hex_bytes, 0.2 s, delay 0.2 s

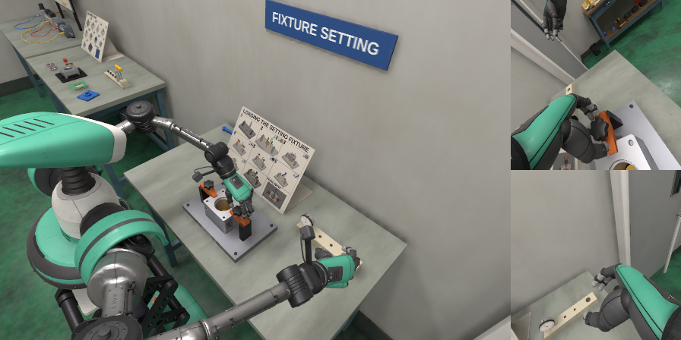R 202 675 412, 10 64 76, 99 -1 -12, 44, tips 15 17 124, 24 76 125, 7 77 125, -10 40 66, -21 39 59. L -59 810 660, 0 100 1, -74 -1 67, 49, tips 15 -15 124, 23 -79 126, 6 -79 125, -10 -40 66, -22 -39 59. Base. Camera 963, 0 68 73, 100 0 0

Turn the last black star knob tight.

8008008008008008008928008008008008008008008008008008008008008008007FE8087FC7F38113AA7B5800800800800800800800800800800800800800800800800800800
